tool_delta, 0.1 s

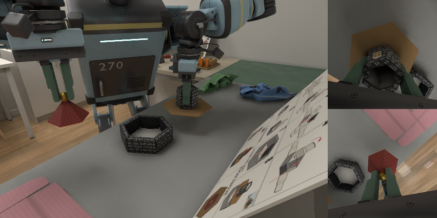R -204 143 370, 0 100 0, -95 0 -32, 15. L 71 236 577, 0 100 0, -20 0 -98, 59. Base. Camera 337, -1 44 90, 100 1 0

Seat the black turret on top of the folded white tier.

R500500500500500500494 L464514497500500498488
